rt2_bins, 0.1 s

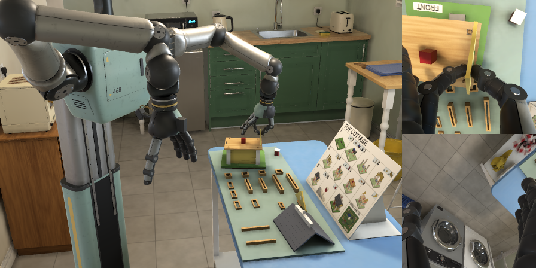R 496 -253 1242, 0 0 -100, 0 100 0, 126, tips 0 -75 145, 23 74 147, 0 74 147, -23 74 147. L 282 647 963, -19 8 -98, 86 50 -12, 0, tips 0 10 145, 23 -85 143, 0 -7 147, -23 -78 145. Base. Camera 1115 -978 1722, -54 75 -39, 82 57 -3

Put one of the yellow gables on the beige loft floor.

0 128 128 128 128 128 128 0 128 128 128 128 128 128 128 128 128 128 128 128 129 128 126 128 128 128 255 128 128 128 128 128 128 128 128 128 128 128 128 128 128 128
